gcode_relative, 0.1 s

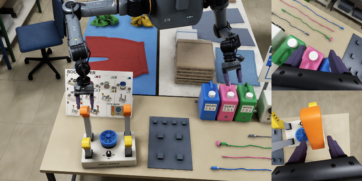R 400 -599 1182, 37 -8 -93, -19 -98 1, 59. L 391 251 1156, 62 6 -79, 8 -100 0, 70. Base. Camera 1558 -623 2383, -70 18 -69, 24 97 0

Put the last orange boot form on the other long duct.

T1 G91 G1 X-13.1 Y-8.3 Z11.2 A-0.2 B-1.2 C0.1 S58.9
